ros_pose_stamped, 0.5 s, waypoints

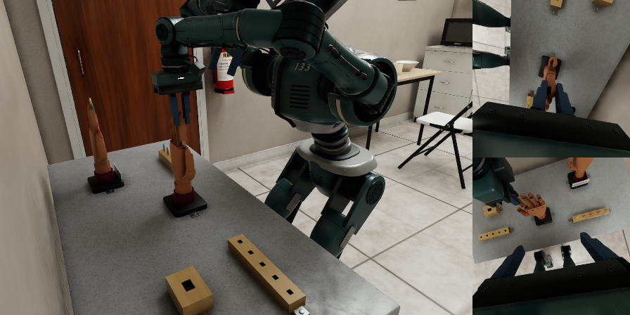R 294 -87 368, 43 -1 -90, -2 -100 0, 110. L 463 6 269, 0 0 -100, 100 1 0, 16. Base. Camera 740 773 510, -45 -80 -40, -87 50 -3
right_pose: {position: {x: 0.2943, y: -0.0867, z: 0.3682}, orientation: {x: 0.976, y: -0.008, z: 0.218, w: 0.001}}
right_gripper: {position: 0.1100}
left_pose: {position: {x: 0.4626, y: 0.0065, z: 0.2692}, orientation: {x: -0.702, y: -0.712, z: 0.000, w: 0.003}}
left_gripper: {position: 0.0164}
base: {forward: 0.0000, left: 0.0000, turn_left: 0.000}

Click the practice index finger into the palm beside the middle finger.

right_pose: {position: {x: 0.2936, y: -0.0865, z: 0.3675}, orientation: {x: 0.976, y: -0.007, z: 0.216, w: 0.001}}
left_pose: {position: {x: 0.4634, y: 0.0037, z: 0.2632}, orientation: {x: -0.703, y: -0.711, z: 0.000, w: -0.001}}
left_gripper: {position: 0.0000}
base: {forward: -0.0002, left: -0.0002, turn_left: 0.000}
